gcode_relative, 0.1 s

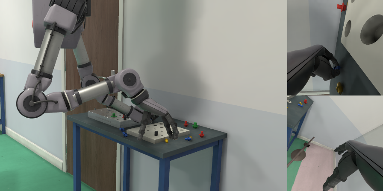R 335 -329 158, 1 -19 -98, 100 8 -1, 96, tips 15 -12 123, 26 105 124, 5 106 125, -16 106 122, -40 102 103. L 498 447 13, -9 73 -68, -92 -33 -23, 0, tips 14 -36 124, 21 -58 125, 5 -44 72, -11 -40 63, -27 -38 56. Base. Camera 64 -1371 500, 20 96 -18, 98 -20 3

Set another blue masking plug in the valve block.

T2 G91 G1 X-5.2 Y0.8 Z15.3 A-2.7 B-0.6 C-1.1 S0.0
T2 M100 (middle) 0.0 0.0 -0.9
T2 M100 (little) -0.1 -0.5 -1.6
